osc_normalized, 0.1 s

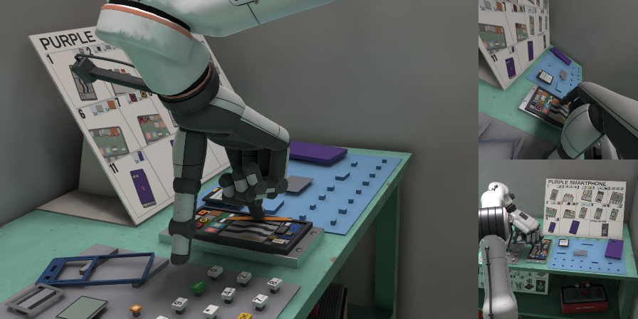R 625 91 804, 1 5 -100, -10 -99 -5, 99, tips 22 -16 175, 22 147 177, 9 61 105, -14 57 94, -30 56 84. Base. Camera 281 654 1098, 47 -83 -30, -88 -47 -5

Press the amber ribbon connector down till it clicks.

[0.001, 0.000, 0.019, 0.000, 0.000, 0.000, -0.42, 0.000, 0.000, 0.000, 0.000, 0.000, 0.000, 0.000, 0.000, 0.000, 0.000, 0.000, 0.000, 0.000, 0.000, 0.000, 0.000, 0.000, 0.000]
